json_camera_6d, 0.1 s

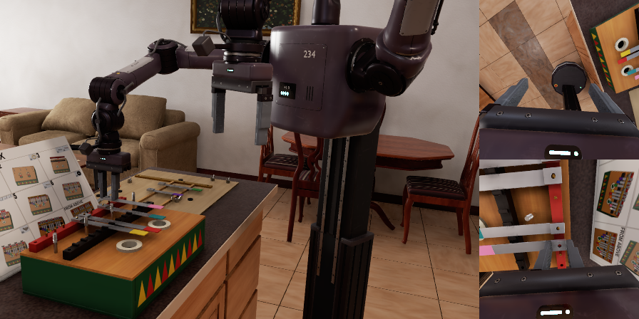R -360 96 1213, -5 97 23, -95 -12 29, 26. L -2 -49 776, -5 97 24, -63 -21 75, 110. Base. Camera 548, 5 -97 -24
{"right": {"position": [-0.360, 0.096, 1.213], "rotation": [-0.309, 0.204, -0.929, -0.950, -0.120, 0.289], "gripper": 0.026}, "left": {"position": [-0.002, -0.049, 0.776], "rotation": [-0.777, 0.112, -0.619, -0.627, -0.214, 0.749], "gripper": 0.110}, "base": [0.000, 0.000, 0.000]}

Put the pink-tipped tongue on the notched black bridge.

{"right": {"position": [-0.360, 0.100, 1.213], "rotation": [-0.317, 0.204, -0.926, -0.947, -0.121, 0.297], "gripper": 0.000}, "left": {"position": [-0.002, -0.048, 0.776], "rotation": [-0.777, 0.111, -0.619, -0.627, -0.215, 0.749], "gripper": 0.110}, "base": [0.000, 0.000, 0.000]}
